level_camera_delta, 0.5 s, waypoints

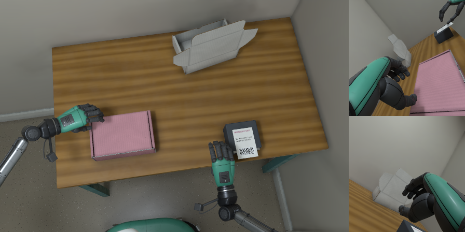R 132 1167 261, -14 51 85, -8 -86 51, 24, tips 15 28 124, 21 66 125, 4 66 125, -13 67 122, -27 69 109. L -290 1160 355, 43 88 21, -78 48 -39, 45, tips 15 -17 124, 21 -76 125, 4 -77 125, -12 -78 122, -28 -79 109. Base. Camera 2111, 0 95 31, 100 0 0

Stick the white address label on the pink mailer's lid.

R633519458500501501501t500500501i500500499m500500500r500500500l500500500 L500500500i500499500m500500500r500501500l500500500 B500500500
